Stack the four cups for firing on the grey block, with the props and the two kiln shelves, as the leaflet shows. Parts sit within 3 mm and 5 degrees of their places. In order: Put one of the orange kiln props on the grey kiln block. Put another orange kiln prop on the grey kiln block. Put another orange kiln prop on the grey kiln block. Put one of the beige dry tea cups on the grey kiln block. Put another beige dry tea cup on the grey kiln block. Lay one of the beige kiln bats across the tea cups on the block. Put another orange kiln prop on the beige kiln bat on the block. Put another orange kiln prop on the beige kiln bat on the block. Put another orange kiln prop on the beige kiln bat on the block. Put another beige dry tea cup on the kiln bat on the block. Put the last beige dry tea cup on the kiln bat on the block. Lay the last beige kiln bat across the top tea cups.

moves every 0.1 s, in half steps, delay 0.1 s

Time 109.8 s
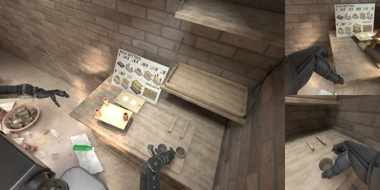C550 R538698321498577564600500503071t513497605i518581606m503581605r489582602l476581589e502637223 L378693395556579476468493405075t513505605i518417605m503417605r489416603l477419590e279640355

R497544526
R496542518t500502500i499499500m500497500r500497500l501490503
R498534508t500508500i499493500m500492500r500492500
R498526502t500512500i500489500m500488500r500488500
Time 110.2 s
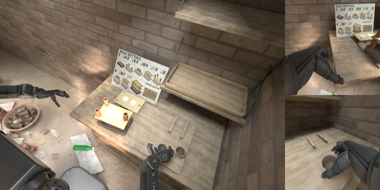C550 R538705325498577564600500503071t513498605i518581606m503581605r489581602l476579590e504642228 L378693395556579476468493405075t513505605i518417605m503417605r489416603l477419590e279640355

R498514500t500510500i500490500m500495500r500495500
Rt500504500i500497500m500495500r500495500
Rt500499500i500501500m500499500r500496500l500498500
Rt500504500i500499500m500498500r500495500l500497500
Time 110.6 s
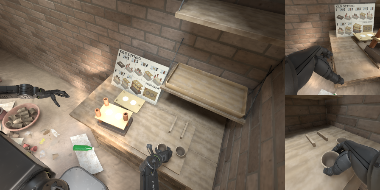C550 R538709325498577564600500503051t513508605i518572606m503571605r489572602l477571592e504644229 L378693395556579476468493405075t513505605i518417605m503417605r489416603l477419590e279640355

Rt500507500i500497500
Rm500498500r500498500
Rt500506500i500495500m500497500r500498500l500498500
R498494500
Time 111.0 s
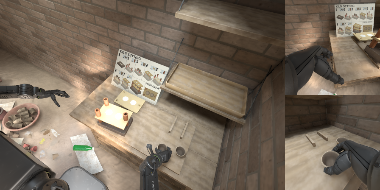C550 R538709325498577564600500503049t513510605i518572606m503570605r489567602l477568592e504644229 L378693395556579476468493405075t513505605i518417605m503417605r489416603l477419590e279640355

R494470502t501506499m500497499r500498500
R486440506500498500500
R470412515500490500500
R457398525500480500500
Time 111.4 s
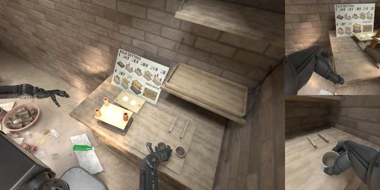C550 R537702326498577564600500503048t513510604i518571606m503569605r489565602l477567592e504642228 L378693395556579476468493405075t513505605i518417605m503417605r489416603l477419590e279640355

R441398535500474500500
R431402542500470500500
R423410548500470500500
R417418552500470500500
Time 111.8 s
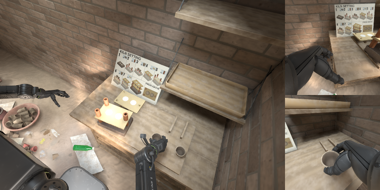C550 R526685332488577563598500519048t513510604i518571606m503569605r489565602l477567592e503638226 L378693395556579476468493405075t513505605i518417605m503417605r489416603l477419590e279640355

R413426554500470500500
R409432556500470500500
R407438558502470500500e519514552
R403444558502470500500e522510561
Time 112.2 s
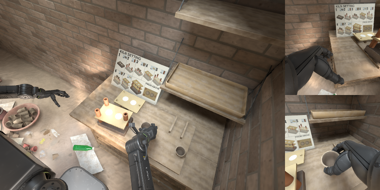C550 R510672342477577559593500536048t513510604i518571606m503569605r489565602l477567592e505640231 L378693395556579476468493405075t513505605i518417605m503417605r489416603l477419590e279640355

R401450560500470500500
R399456561500470500500
R398462563500470500500
R396470563500470500500
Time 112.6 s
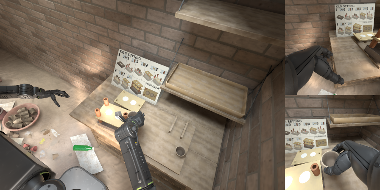C550 R492663353467578554585500553048t513510604i518571606m503569605r489565602l477567592e509643244 L378693395556579476468493405075t513505605i518417605m503417605r489416603l477419590e279640354

R394482565500470500500
R394492565500470500500
R396512563502470500500
R401532560502472500500
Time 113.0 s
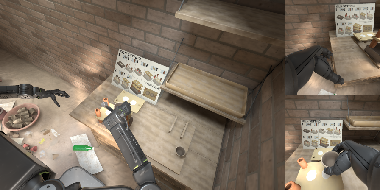C550 R473661365458578546574500567048t513510604i518571606m503569605r489565602l477567592e510646262 L378693395556579476468493405075t513505605i518417605m503417605r489416603l477419590e279640354

R415560550500476500500e484532572
R433580540500480500500
R457582523
R476572511
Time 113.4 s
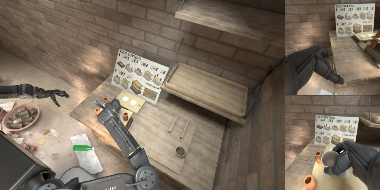C550 R458672374452578539563500578048t513510604i518571606m503569605r489565602l477567592e508652276 L378693395556579476468493405075t513505605i518417605m503417605r489416603l477419590e279640354

R492546502
R498522498
hold
hold
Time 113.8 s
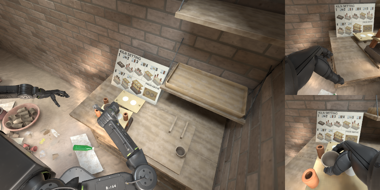C550 R457679375451578539563500578048t513510604i518571606m503569605r489565602l477567592e506657277 L378693395556579476468493405075t513505605i518417605m503417605r489416603l477419590e279640354

hold
hold
hold
R502500498
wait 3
R496502496
R496506494
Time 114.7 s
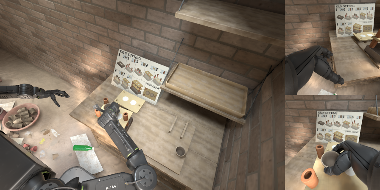C550 R457680375451578539563500578048t513510604i518571606m503569605r489565602l477567592e506657277 L378693395556579476468493405075t513505605i518417605m503417605r489416603l477419590e279640354

R496508494t499506500m500498500
R498510496
hold
hold
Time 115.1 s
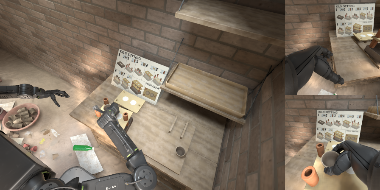C550 R456681374451578539563500578048t512510604i518571606m503569605r489565602l477567592e506658277 L378693395556579476468493405075t513505605i518417605m503417605r489416603l477419590e279640354

Rt501507500i499495500m500497500r500499500l500499500
hold
hold
Rt500504500i500498500m500498500
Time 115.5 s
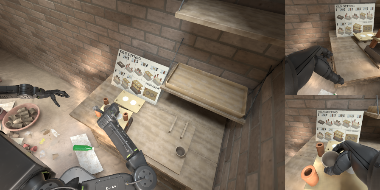C550 R456682374451578539563500578047t512510605i517571606m503569605r489564602l477566592e506658276 L378693395556579476468493405075t513505605i518417605m503417605r489416603l477419590e279640354

Rt499500500i501500500m500501500r500501500l500501500
R498498498t500499500i500501500r500502500l500502500
Rt500498500i500502500m500502500r500503500l500503500
Rt500498500i500502500m500503500r500503500l500503500
R500498500t500497500i500503500m500503500r500503500l500503500
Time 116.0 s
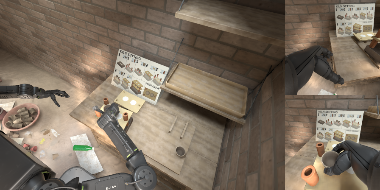C550 R456682374451578539563500578051t512508605i517573606m503570605r489566602l477568592e506658277 L378693395556579476468493405075t513505605i518417605m503417605r489416603l477419590e279640354

Rt500491500i500508500m500509500r500512500l500511498
R502494498i500507500r500513500l500511498
R506470494t501494500i500503500
R514442490500502500500t501496500i500501500m500503500r500506500l500504498
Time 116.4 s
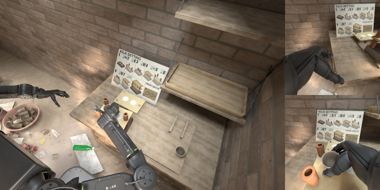C550 R456681374451578539563500578065t512501605i518580606m503578606r489576603l477578591e506658277 L378693395556579476468493405075t513505605i518417605m503417605r489416603l477419590e279640354

R537424477500506500500
R563426464498512498500t500499500r500501500e519450454
R585444452496516498500
R599464446496520498500
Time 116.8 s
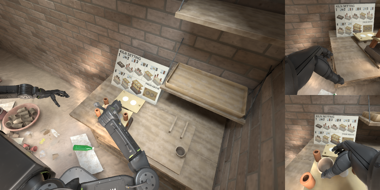C550 R462670371453578541565500576071t513497605i518581606m503581606r489582603l477579590e508652273 L378693395556579476468493405075t513505605i518417605m503417605r489416603l477419590e279640354

R607486441496520498500
R609502441496520498500
R609512441496518498500
R607518441496518498500
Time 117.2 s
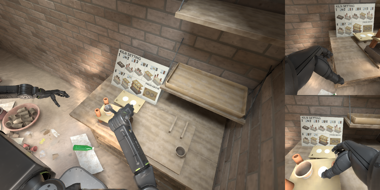C550 R481666362459580544574501567071t513498605i518581606m503581606r489581602l477579590e510647257 L378693395556579476468493405075t513505605i518417605m503417605r489416603l477419590e279640354

R607524441496520498500
R605528441496520498500
R605532441496520496500
R603534443498520496500
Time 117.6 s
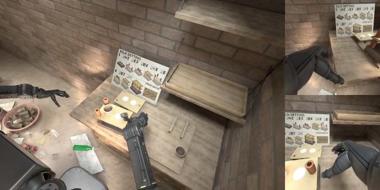C550 R501670352465581547581502558071t513498605i518581606m503581606r489581602l477579590e509644242 L378693395556579476468493405075t513505605i518417605m503417605r489416603l477419590e279640354

R603538443498520496500
R603540443496520498500
R601540443496520498500
R601542445496520498500
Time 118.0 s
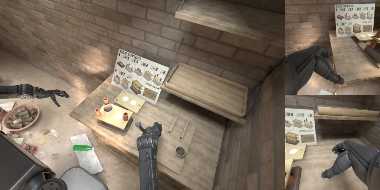C550 R520677342472582549588501548071t513498605i518581606m503581606r489581602l477579590e506641233 L378693395556579476468493405075t513505605i518417605m503417605r489416603l477419590e279640354

R601544445496520496500
R601546445496520496500
R599546446496520496500
R599548446496520496500
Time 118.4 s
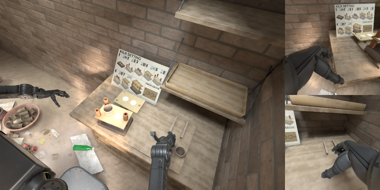C550 R539685332478584550593502537071t513498605i518581606m503581606r489581602l477579590e505640229 L378693395556579476468493405075t513505605i518417605m503417605r489416603l477419590e279640355

R597548446496520496500
R593548448496520498500
R579540456498516498500
R561532466498514498500
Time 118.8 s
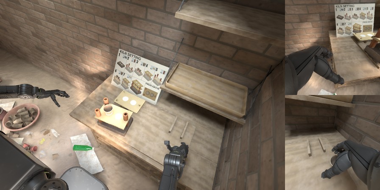C550 R559695322486585551597501525071t513498605i518581606m503581606r489581602l477579590e505642230 L378693395556579476468493405075t513505605i518417605m503417605r489416603l477419590e279640355

R535518479
hold
hold
hold
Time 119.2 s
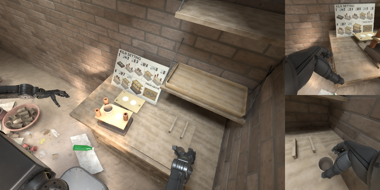C550 R565699318489585551598501520071t513498605i518581606m503581606r489581602l477579590e505643231 L378693395556579476468493405075t513505605i518417605m503417605r489416603l477419590e279640355

R498498500
R498502502
R496516510500500498500
R492532518
